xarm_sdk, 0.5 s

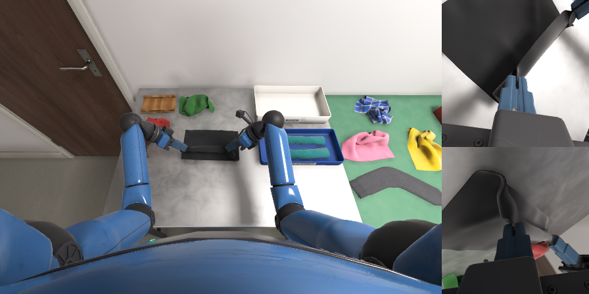R 503 -36 74, -2 64 -77, -82 43 37, 2. L 504 157 74, 1 -67 -74, -75 -50 43, 2. Base. Head 0 60. Camera 98 0 785, 50 0 -87, 0 -100 0
right.set_servo_cartesian([502.8, -35.8, 74.2, 154.3, 31.1, -131.4])
right.set_gripper_position(22)
left.set_servo_cartesian([504.2, 157.1, 73.8, 149.8, -30.5, -40.2])
left.set_gripper_position(17)
base.move(0.0, 0.0, 0.0)
head.move(-0.1, 60.2)

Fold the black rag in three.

right.set_servo_cartesian([499.0, -35.9, 68.3, 153.6, 30.9, -132.5])
right.set_gripper_position(0)
left.set_servo_cartesian([503.4, 158.0, 68.5, 149.0, -29.6, -38.3])
left.set_gripper_position(10)
base.move(-0.1, 0.0, 0.0)
